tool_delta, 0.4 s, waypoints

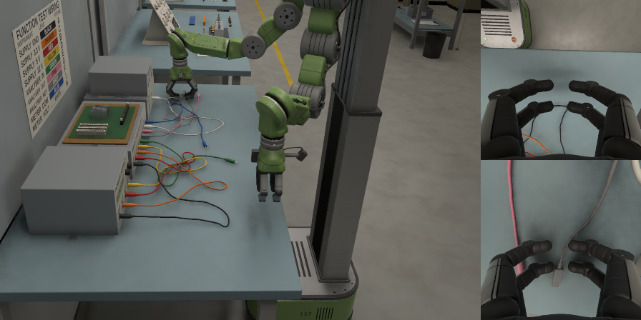R -207 781 1894, 5 100 0, -99 5 -13, 22, tips 18 -19 130, 18 18 130, -18 18 129, -18 -18 130. L 104 695 1053, 0 100 0, 6 0 -100, 20, tips 18 18 131, 18 -18 130, -18 -19 130, -18 18 131. Base. Camera 781, 2 49 87, 100 -5 0

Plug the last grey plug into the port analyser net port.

R498502504506501519499t500501500i500500501m500501501r500499501 L500500500t500500500i500500500m500500500r500500500 B500500500
